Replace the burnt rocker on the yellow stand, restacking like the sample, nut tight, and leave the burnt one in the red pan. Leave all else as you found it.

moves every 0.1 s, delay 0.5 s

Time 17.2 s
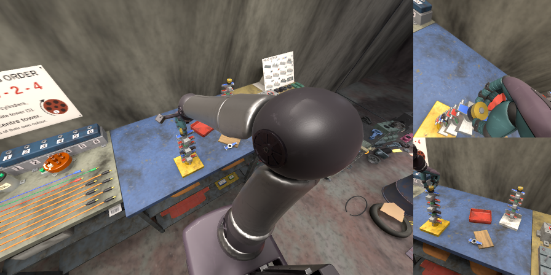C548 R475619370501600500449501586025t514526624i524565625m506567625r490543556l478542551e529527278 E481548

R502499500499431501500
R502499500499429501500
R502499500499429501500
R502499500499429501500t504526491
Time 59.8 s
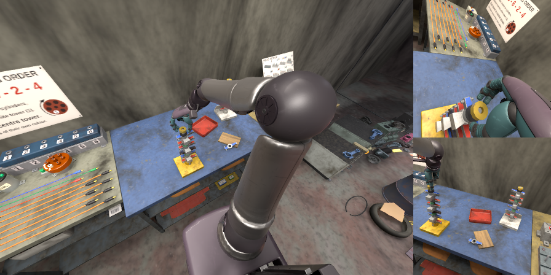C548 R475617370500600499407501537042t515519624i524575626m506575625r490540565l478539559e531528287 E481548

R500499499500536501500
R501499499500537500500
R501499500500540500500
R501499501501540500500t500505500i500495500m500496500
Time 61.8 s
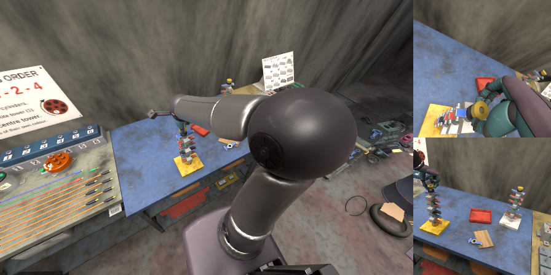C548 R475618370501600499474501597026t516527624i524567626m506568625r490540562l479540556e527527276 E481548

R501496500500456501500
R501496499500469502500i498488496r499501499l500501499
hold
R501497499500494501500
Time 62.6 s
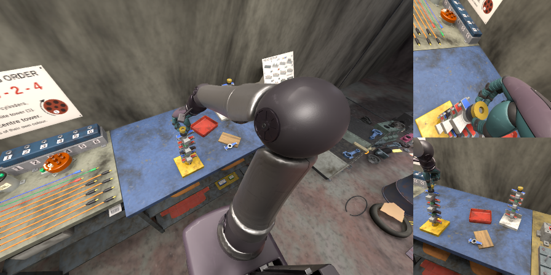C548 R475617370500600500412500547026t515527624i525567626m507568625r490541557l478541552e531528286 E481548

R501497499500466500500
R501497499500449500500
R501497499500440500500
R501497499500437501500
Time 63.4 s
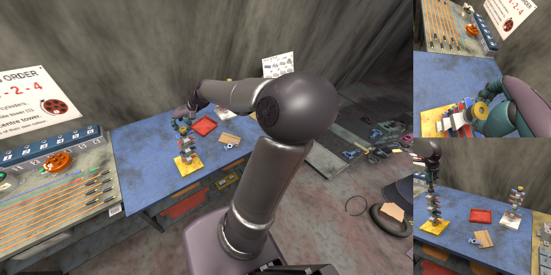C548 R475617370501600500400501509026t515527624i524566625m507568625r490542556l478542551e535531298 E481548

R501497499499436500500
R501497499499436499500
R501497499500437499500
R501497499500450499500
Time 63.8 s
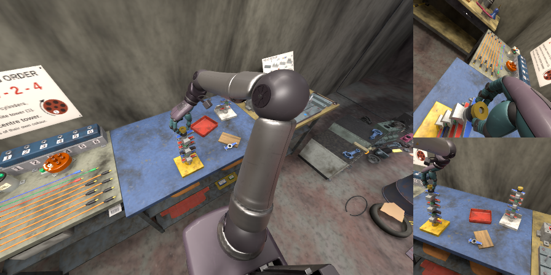C548 R475617369500600501414500450026t515527624i524566625m507568625r490542556l478542551e537538313 E481548

hold
R502497499500487499500
hold
hold
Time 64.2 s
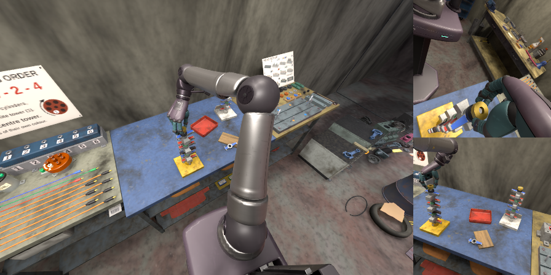C548 R475617369499600500477500403026t515527624i525566625m507568625r490542556l478542551e530550330 E481548

R501499499t503520494i498489497m499490496
R501498499500501500500
R501496499500503500500t503519494m499491496
R501492499500507500500t502514497i498492498m500494498r500501499
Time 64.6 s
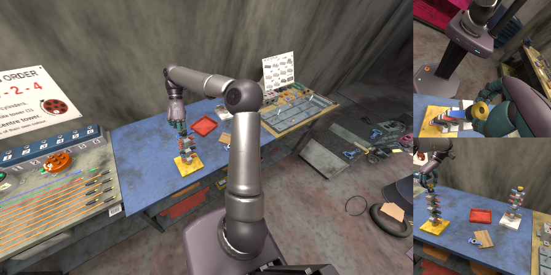C548 R475617370500600500511500401026t515527624i525566625m507568625r490542556l478542551e527552332 E481548

R501485499500513500500
R501479499500518500500
R502475499500521501500
R503474500500523501500t501516496i499491498
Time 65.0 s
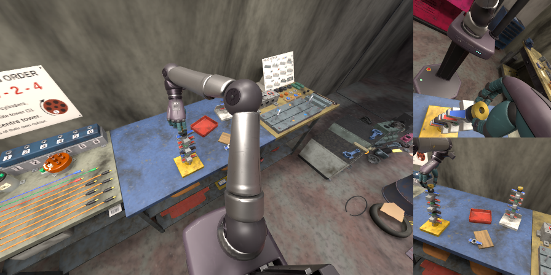C548 R475616370500600500511500401025t515527624i524566625m506567625r490542556l478542551e526552332 E481548

R507478505500524501500t501518494i499490497m500493497
R511484511500524500500t501521494i499488497m500492497
R518492519500524500500m500491497
R523498526500524500500
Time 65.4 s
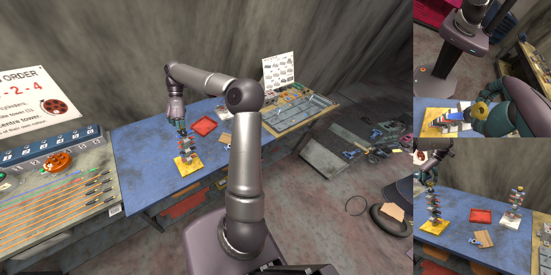C548 R475612370500600500497500400026t516526625i524567626m506567625r490543556l478542551e528550330 E481548

R526502530500525500500t502520494
R527504531500525500500
R527504531500525500500
R527505530500524500500
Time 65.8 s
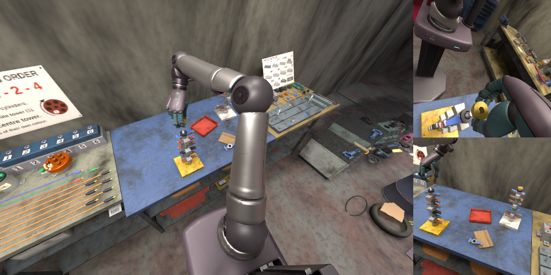C548 R477605372500600500471500404025t515527624i525566626m506567625r490543556l478542551e531547327 E481548

R526509529500524501500
R523515526501523500500
R519523523501523500500
R515533519501523500500
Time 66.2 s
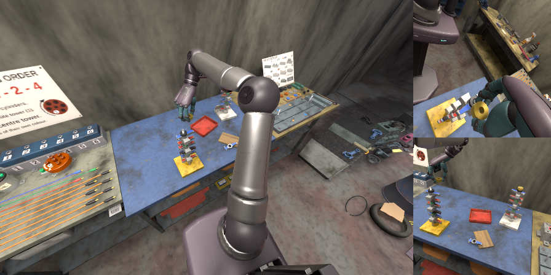C548 R485606381500600500446500416025t515527624i525566626m506567625r490543556l478542551e536549328 E481548

R510545515500523500500
R506554511500523500500
R503562508500522500500
R501567506501522500500
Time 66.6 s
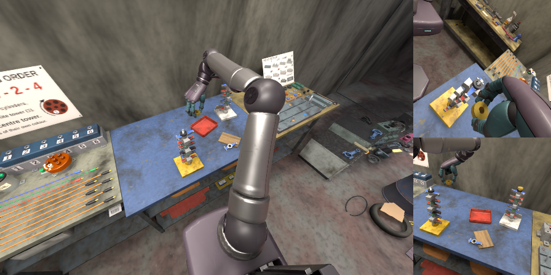C548 R493610391500600500426500433025t515527624i525566626m506567625r490543556l478542551e540551330 E481548

R500570505501522500500
R499571504501522500500
R499571504501522500500
R499571504501521501500
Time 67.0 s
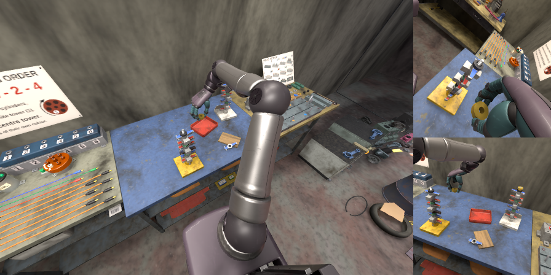C548 R496624396500600499411500454025t515527624i525566626m506567625r490543556l478542551e544553331 E481548

R499570504501518500500
R499568503501515500500
R499565501500510500500
R499558500500506500500
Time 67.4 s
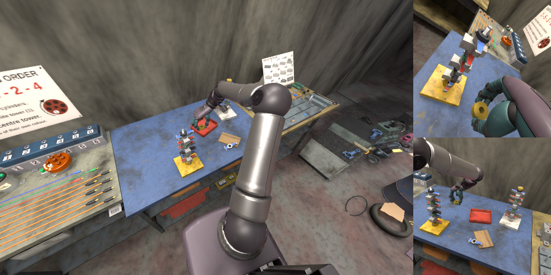C548 R496647398500600500403500477025t515527624i525566626m506567625r490543556l478542551e546557334 E481548

R500546499
R500533499501501500500
R501518499
hold
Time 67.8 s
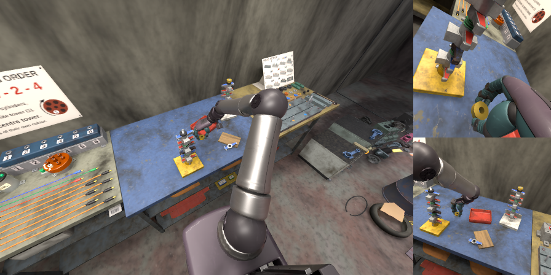C548 R495670400500600500400500497025t515527624i525566626m506567625r490543555l478542551e548566340 E481548

hold
R500499499
hold
hold
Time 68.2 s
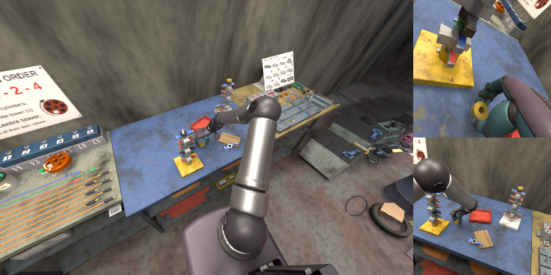C548 R495684400500600499400500501025t515527624i525566626m506567625r490543555l478542551e549573344 E481548

hold
hold
R499499499
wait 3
R500500499
R500503499
R500507499
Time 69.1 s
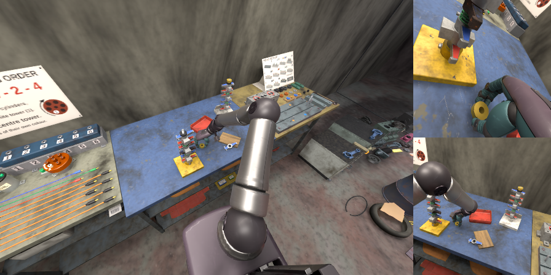C548 R495686400500600500400500501025t515527624i525566626m506567625r490543555l478542551e550574345 E481548

R500510499
R500509499
R500508499t502516496i498491498m500493498
Rt501505499i499497499m500498499
R500502499t500499500i500501500m500501500
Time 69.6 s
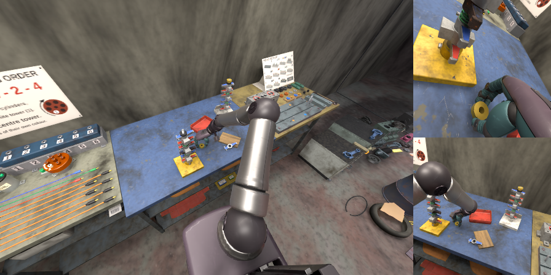C548 R495687400500600500400500501025t515527624i525566626m506567625r490543555l478542551e550575345 E481548

Rt500497500i500503500m500503500
Rt500496500i500505500m500505500
Rt500493500i500510500m500508500r500498504l500499502
Rt500493500i499510500m500504501l500498505
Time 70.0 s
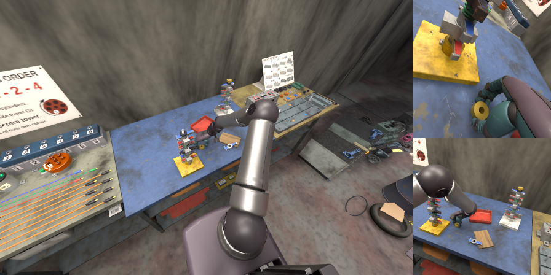C548 R495690400500600500400500501026t515526624i525567626m506568625r490543555l478542551e550577346 E481548

Rt500493500i499508500r500498507l500499504
Ri499505499m500499500r500500504
R501498499t500495500i500506500m500505500r500500502l500500502
R501493499t500497500i500502500m500506500r500500502
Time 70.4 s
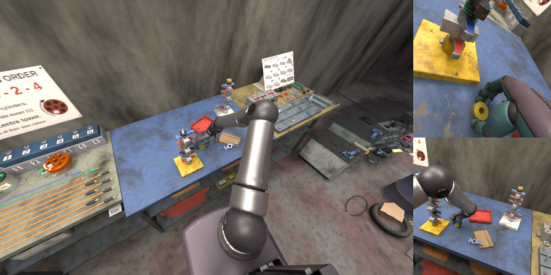C548 R495690400500600500400500501031t515524624i524569626m506571625r490543555l478542551e550577346 E481548

R501482499t500498500m500507500
R500469499i500498500m500502500r500500502l501500502
R500463499m500499500r500500502
R500466499
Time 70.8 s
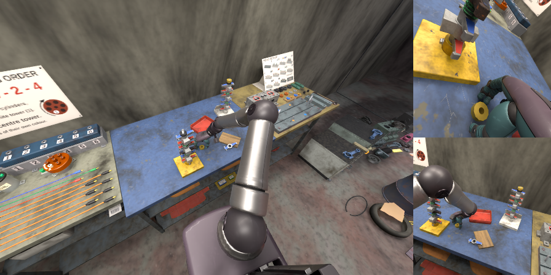C548 R494690400500600500400500501047t515516624i523579625m506575625r490541562l478540556e550577346 E481548

R500476499l500499501
R500487499
hold
R500498499
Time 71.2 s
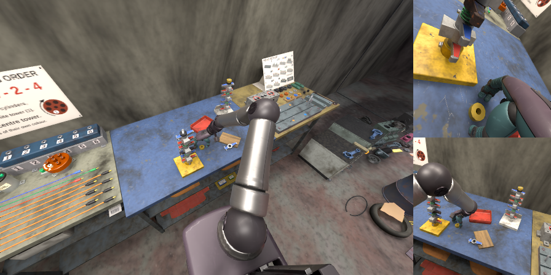C548 R495684400500600500400500501053t515513624i524580625m506581625r490541564l478540558e550572344 E481548

hold
hold
Ri500501500m500499500
R500499499t500494501i498508501m499489495
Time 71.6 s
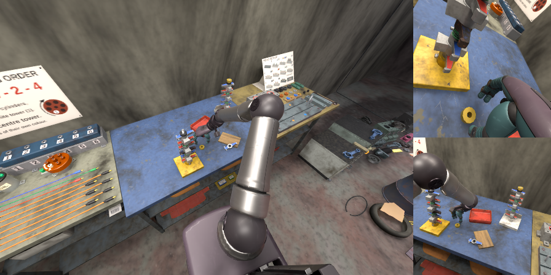C548 R495677400500600500400500501052t515513624i524580625m506580625r490541566l478539559e549568342 E481548

Rt500485501i495517501m499474481
Rt500479499i494521499m500468462
Rt500482498i494516497m501478459
Rt500489498m501491472
hold
Rm500499495
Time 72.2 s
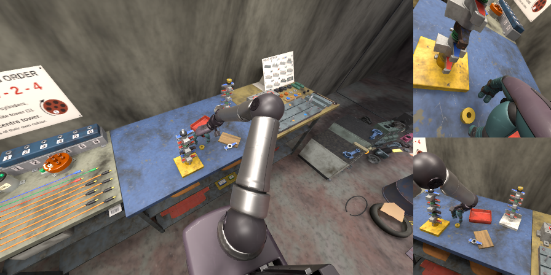C548 R495677400500600500400500501055t515509625i522586626m506572622r490541566l478539559e549568342 E481548

Rm500500498
hold
hold
hold
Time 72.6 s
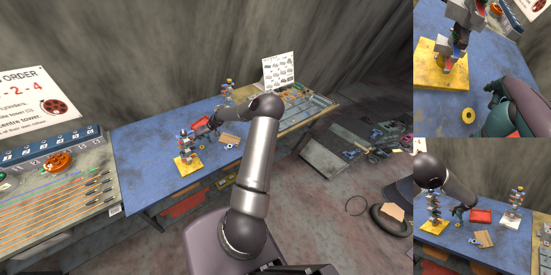C548 R495677400500600500400500501071t515489623i516604624m506544577r490541566l478539559e549568342 E481548

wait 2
R499492498499502501500t500514501i499491501
R499482496497504501500t500516501i499488501
R498464494494508502500t500514500i500489500
R497448491491511503500t500512500
R496436489489513504500t500513500i500492499e492464474
R496430488488515504500t500508500i500489500
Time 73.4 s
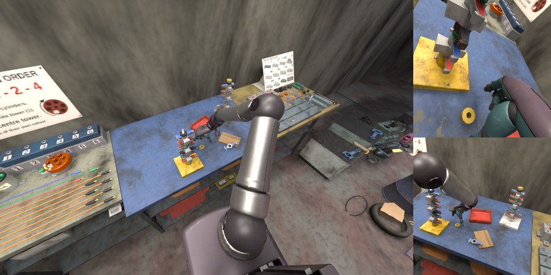C548 R495677400500600500400500501070t515488623i515603624m506544575r490541566l478539559e549568342 E481548

R496428488488516504500t500505500i500489500
R495427488488516504500t500503500i500495500
R496427488487516504500t500499500i500499500
R496428487487516505500t501505500i501494500m500500499r500500499l501500499
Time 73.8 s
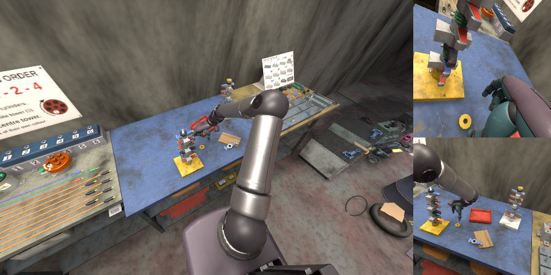C548 R494663397497600492401497511040t515511624i515588625m506544575r490541566l478539559e549560336 E481548

R493434484487516505500t500501500i500499500m500500499r500499500l501500500
R490443480488515505500t500507499i500493499
R483458472488514504500t500499500i500502500m500500501r500500501l500500501
R477471466489514504500i500502500
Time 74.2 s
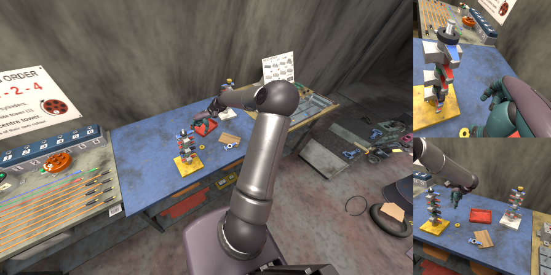C548 R492642394491598482404496527031t515516624i515578625m506544574r490541566l478539559e546550328 E481548

R471485459489514504500
R468494457490513504500
R471499462491511503500
R478501470493508502500
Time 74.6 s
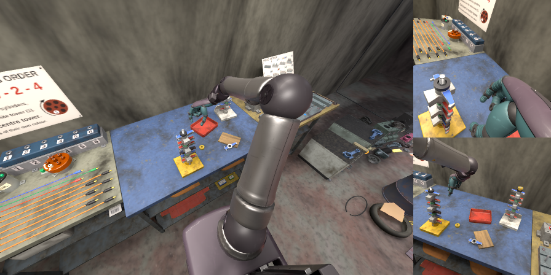C548 R488620388480593470411496546024t515520624i515574625m506543574r490540566l479539559e543540314 E481548

R487501482
hold
hold
R501499498
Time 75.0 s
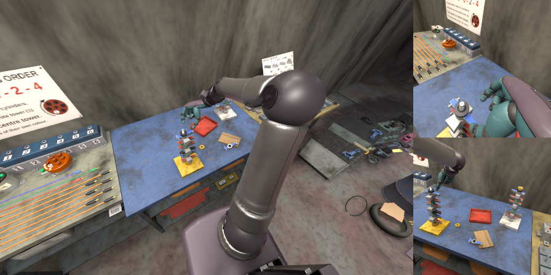C548 R480616376472589463418498558028t515517624i515577625m506544575r490540566l479539560e540535306 E481548

hold
hold
hold
hold
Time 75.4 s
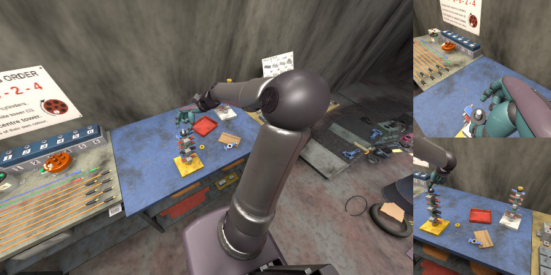C548 R475616370469587461422500562029t515517624i515577625m506544575r490540566l479539560e538533301 E481548

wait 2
R501502499
R501506499
R501512499
R501516500500501500500t500505500i500496500
R501516499
R501514499t500505500i500495500
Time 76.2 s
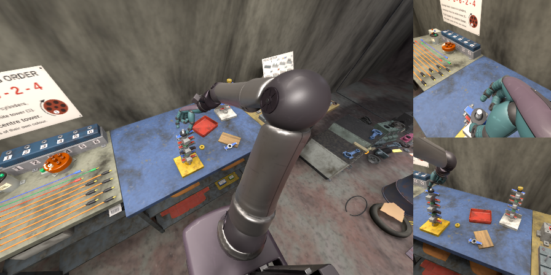C548 R475616370469587461422500562029t515517624i515577625m506544575r490540566l479539560e538532301 E481548

Rt500504500i500496500
R501504499t500504500i500496500
Rt500504500i500496500
Rt499504500i499496500
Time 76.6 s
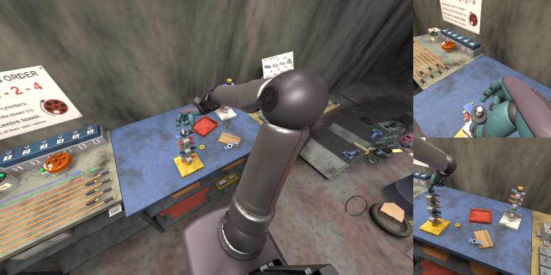C548 R475621370469587461422500563024t515520624i515574625m506544575r490540566l479539560e539533303 E481548

Rt499500500i499500500
Rt500506498i501493498m500500499r500500499l500500499
R501499499t501513496i502486496m500500497r500500497l500500497
R501497499t502518495i503482495l501500497
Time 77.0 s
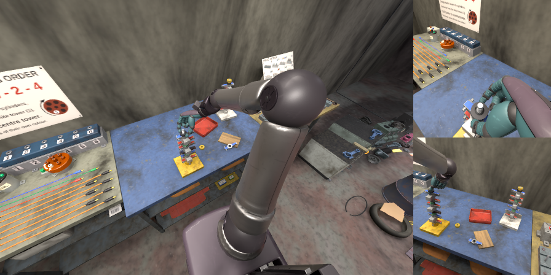C548 R475623370469587461422500563017t516525624i515570625m506544575r490540566l479539560e539534304 E481548

R501495499m500500497r500500497
R501492499m500500497r500500497l501501497
R501491499m500500497
R501491499i501484495m500500497r500500497l500500498
R501493499m500500497r500500497l500500498
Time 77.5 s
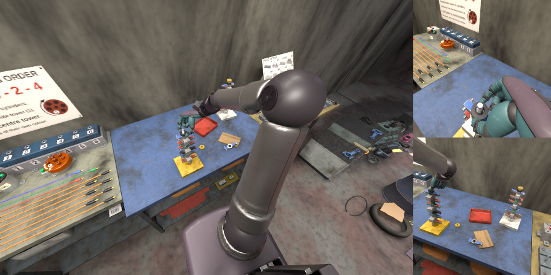C548 R475623370469587461422500563015t515526624i516568625m506544572r490540564l479539557e539534304 E481548

hold
Rm500500497r499501497l500501498
hold
hold
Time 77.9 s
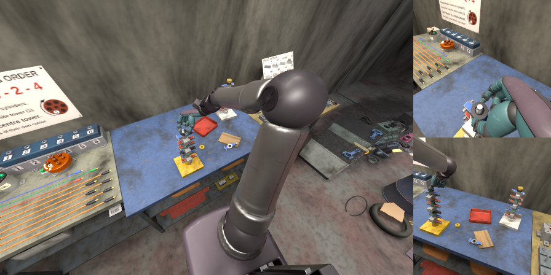C548 R475621370469587461422500563015t515526624i516567625m506544568r491540561l479540555e539533303 E481548

R500493499m500501498r500501499l500501499
R500486499
R501473501
R504464504r500502499
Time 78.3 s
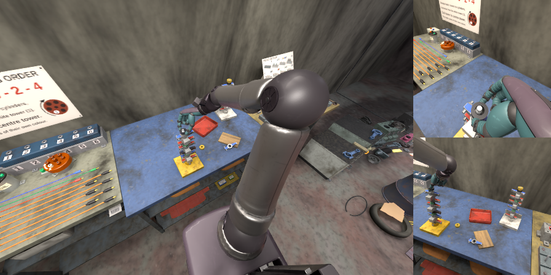C548 R475620370469587461422500563015t515526624i515567625m506544565r490541557l479540552e538533302 E481548

R513465514500502500500
R524475525500504500500
R535490538500506501500
R541502546500506501500
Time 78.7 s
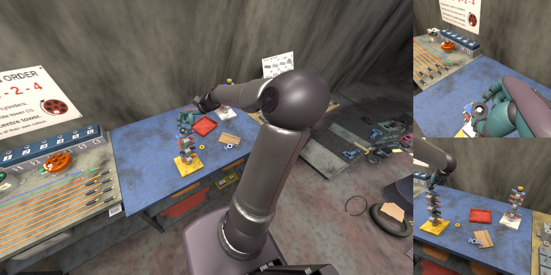C548 R475618370469587461422500563015t515526624i515567625m506545563r490542556l478541551e538533302 E481548

R540514547500507501500
R537523543500507500500
R529534534500508500500
R522544527500508500500
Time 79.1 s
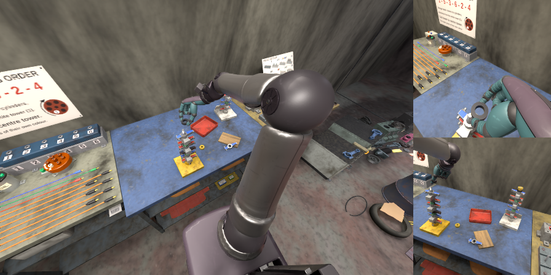C548 R480608376468587462424500565015t515526624i515567625m506545563r490543556l478541551e538532299 E481548

R513555519500508500500
R507563513500508500500
R502569508501508499500
R500572506501508499500
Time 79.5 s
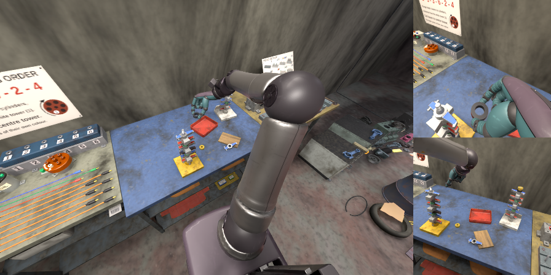C548 R493614392464586464429500571015t515526624i515567625m506545563r490543556l478541551e543538311 E481548

R499573504501507499500
R500573504500507500500
R500572504500507500500
R500570503500508500500
